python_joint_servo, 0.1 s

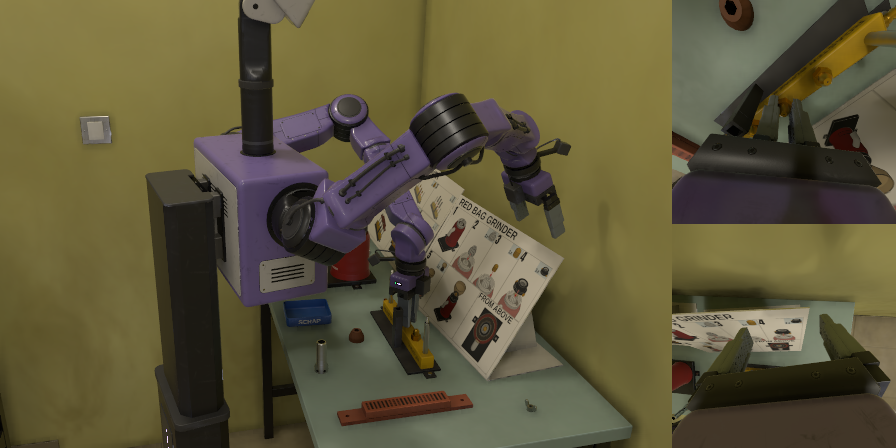R joints 152 39 34 106 96 64 27, 568 -230 333, 44 1 -90, 3 -100 0, 94. L joints 109 -2 52 100 91 58 -169, 383 -47 56, 0 0 -100, 88 47 0, 18. Torso joints 839. Base. Camera -346 -1210 814, 40 84 -36, 91 -42 1
right.servo_j([2.653, 0.676, 0.589, 1.846, 1.674, 1.109, 0.467])
right.gripper.move(0.094)
left.servo_j([1.906, -0.027, 0.901, 1.746, 1.589, 1.019, -2.949])
left.gripper.move(0.018)
torso.move(0.839)
base.move(0.000, 0.000, 0.000)

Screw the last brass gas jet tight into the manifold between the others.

left.servo_j([1.908, -0.025, 0.902, 1.747, 1.590, 1.021, -2.951])
left.gripper.move(0.033)
